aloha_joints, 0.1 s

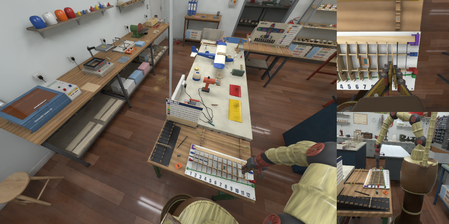R joints 12 25 42 90 -2 26 -29, 525 -112 93, -6 0 -100, 31 -95 -2, 2. Torso joints 415. Base. Camera 41 233 1041, 51 36 -78, 58 -82 0
[0.216, 0.440, 0.734, 1.563, -0.035, 0.460, -0.501, 0.02, 0.415, 0.000, 0.000, 0.000]

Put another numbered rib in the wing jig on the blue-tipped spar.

[0.240, 0.479, 0.738, 1.531, -0.071, 0.446, -0.456, 0.00, 0.415, 0.000, 0.000, 0.000]
